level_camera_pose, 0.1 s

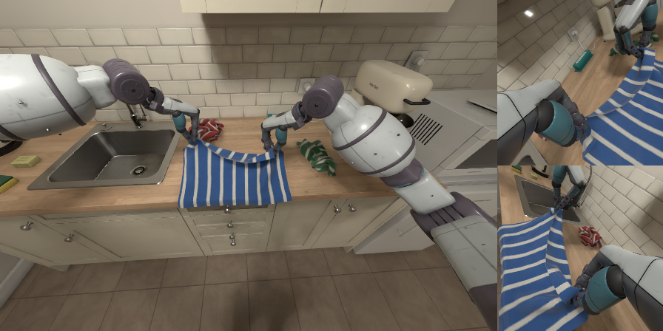R 89 396 481, 0 100 -1, -72 1 69, 0, tips 22 49 153, 30 67 155, 6 64 153. L -211 363 511, 1 100 0, -58 0 -81, 0, tips 20 -50 153, 30 -60 154, 5 -63 154. Base. Head -5 45. Camera 1448, 0 71 71, 100 0 0
R522599370500600499428501569000t500500500i500500500m500500500 L447591378501600500442500419000t500500500i500500500m500500500 B500500500 E500500

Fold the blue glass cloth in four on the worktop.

R522600375500600499429501570000t501512496i500490496m500498499 L447592383501600501442501418000t506464483i498522489m501511494
